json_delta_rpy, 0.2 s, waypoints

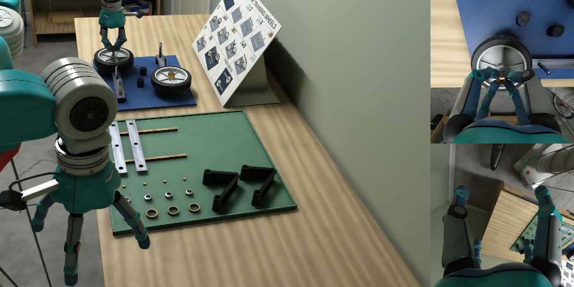R 460 -210 1175, -1 0 -100, -7 100 0, 126, tips 0 -73 123, 72 0 123, 0 72 123, -72 0 123. L 131 726 949, 0 -1 -100, 95 -32 0, 15, tips 0 14 123, 14 0 122, 0 -15 122, -15 0 123. Base. Camera 666 -617 1677, -10 79 -61, 98 19 9

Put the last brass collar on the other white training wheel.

{"right": {"position": {"x": 0.3, "y": 0.0, "z": -0.1}}, "left": {"position": {"x": -0.2, "y": 0.0, "z": -4.9}, "rotation": {"roll": 0.0, "pitch": 0.1, "yaw": 0.0}, "grip": 0.00, "thumb": {"thumb_x": 0.0, "thumb_y": -9.7, "thumb_z": -4.8}, "index": {"index_x": -11.3, "index_y": -1.0, "index_z": -5.4}, "middle": {"middle_x": -2.0, "middle_y": 14.0, "middle_z": -7.0}, "ring": {"ring_x": 13.7, "ring_y": -1.0, "ring_z": -7.2}}, "base": {"forward": 0.0, "left": 0.1, "turn_left": 0.0}}
